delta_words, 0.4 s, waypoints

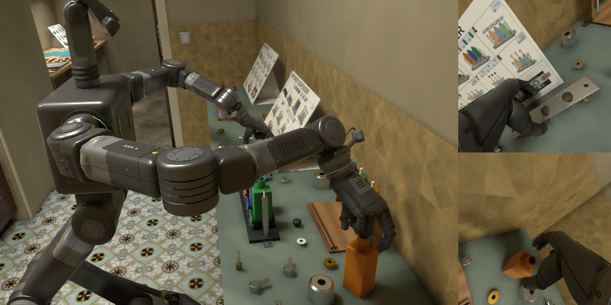R 247 499 610, 0 100 -1, 63 0 -78, 72, tips 15 3 125, 24 90 125, 7 90 126, -10 40 66, -22 39 59. L 72 588 1240, 0 100 0, -100 0 -8, 67, tips 15 -6 125, 24 -88 125, 6 -88 125, -10 -40 66, -22 -40 59. Base. Camera 1470, -3 43 90, 100 7 0

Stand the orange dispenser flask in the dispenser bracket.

R right 1 down 2 near 1 tipaway 0 close 3t500502500i500497500m500497500r500500499l500500500 L near 1 close 1t500500500i500500500m500500500r500500500l500500500 B500500500
